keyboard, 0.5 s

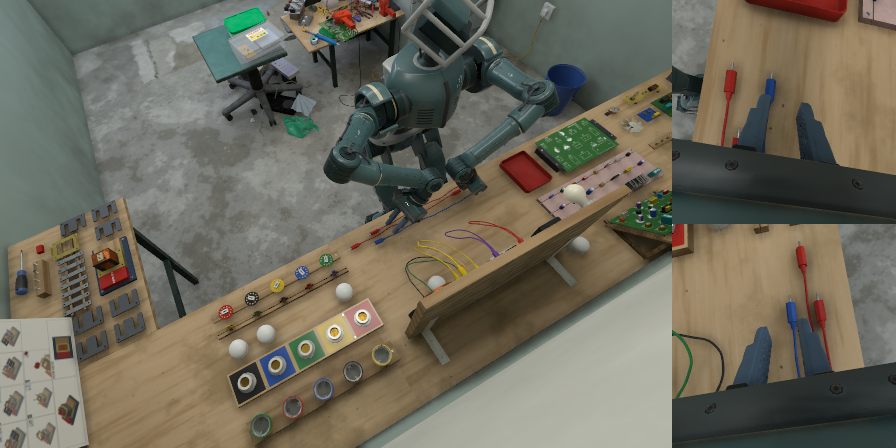R 113 1055 561, -54 77 -33, -52 0 85, 28. L 434 1062 719, 58 78 23, 39 -2 -92, 28. Base. Camera 1145, -7 88 48, 100 8 0

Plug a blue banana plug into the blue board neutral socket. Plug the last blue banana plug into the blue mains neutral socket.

R> a6 f10 w1 e3 L> a5 f3 w7 i2 q3 l1
